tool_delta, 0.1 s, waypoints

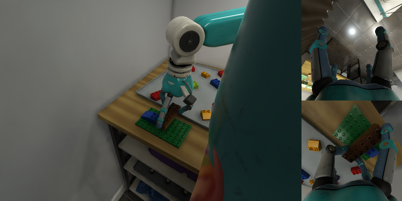R 72 310 329, 0 100 0, -81 0 59, 25, tips 0 -19 122, 82 0 118, 0 20 122, -82 0 119. L -295 188 -511, 0 100 0, 53 0 85, 126, tips 0 73 123, 73 0 123, 0 -73 123, -73 0 123. Base. Head -58 40. Camera 374, 0 64 77, 100 0 0

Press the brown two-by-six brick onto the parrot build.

R501500511500500499485t500522486i494500503m500467477r497500497 L500500500500500500500 E503499
